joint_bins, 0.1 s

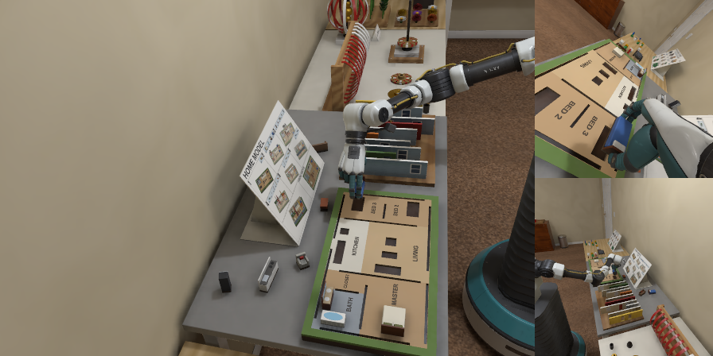R joints 20 64 73 79 -67 -33, 464 -604 105, 0 0 -100, 97 26 0, 62, tips 16 8 124, 23 86 125, 6 86 125, -10 43 56, -22 42 51. Torso joints 331. Base. Camera 1519 -162 1078, -63 -47 -62, -51 85 -12

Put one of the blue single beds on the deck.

126 126 126 127 130 125 126 127 128 128 128 128 128 128 128 128 128 128 128 128 128 128 128 128 128 128
